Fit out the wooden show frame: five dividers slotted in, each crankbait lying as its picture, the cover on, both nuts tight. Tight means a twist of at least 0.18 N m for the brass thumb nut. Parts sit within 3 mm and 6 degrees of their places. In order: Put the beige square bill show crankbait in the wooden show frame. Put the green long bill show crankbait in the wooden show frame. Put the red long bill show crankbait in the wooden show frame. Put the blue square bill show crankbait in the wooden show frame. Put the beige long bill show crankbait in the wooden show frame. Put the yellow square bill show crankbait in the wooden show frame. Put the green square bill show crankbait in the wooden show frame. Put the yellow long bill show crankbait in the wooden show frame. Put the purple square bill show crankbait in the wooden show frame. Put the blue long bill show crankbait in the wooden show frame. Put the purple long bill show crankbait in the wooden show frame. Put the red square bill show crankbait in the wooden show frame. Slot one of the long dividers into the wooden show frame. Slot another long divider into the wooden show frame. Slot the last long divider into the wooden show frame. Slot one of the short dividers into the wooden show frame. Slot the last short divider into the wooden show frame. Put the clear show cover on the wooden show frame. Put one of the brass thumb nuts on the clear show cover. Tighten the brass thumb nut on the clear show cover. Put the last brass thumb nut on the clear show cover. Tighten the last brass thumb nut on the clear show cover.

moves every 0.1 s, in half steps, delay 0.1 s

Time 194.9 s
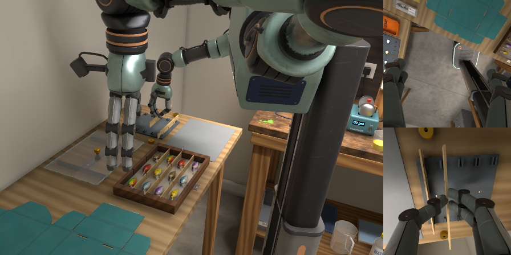C527 R473669607489599505408488537000t500493645i512507646m488507646e552580593 L478574385500600500503500600126t500575645i512426647m488426647e537502334

R502476498
R502492498
R502498500
hold
B500501500
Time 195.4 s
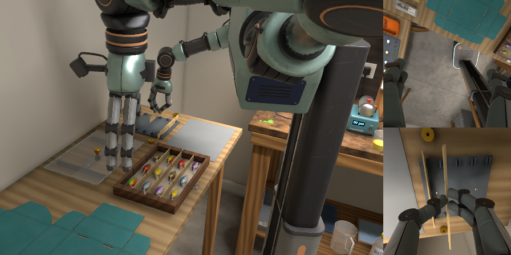C527 R473665607489599504408488537000t500493645i512507646m488507646e551573597 L478574385500600500503500600126t500575645i512426647m488426647e537502334

B500509500
B501522500
B501538499
B501550499
